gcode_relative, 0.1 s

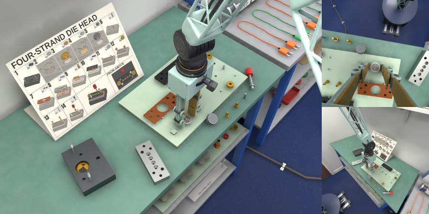R 731 -213 50, 0 0 -100, -4 100 0, 52. Camera 294 377 1041, 42 -44 -79, -72 -69 0

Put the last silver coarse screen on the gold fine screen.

G91 G1 X0.0 Y0.0 Z-1.1 A0.0 B0.0 C0.0 S11.5
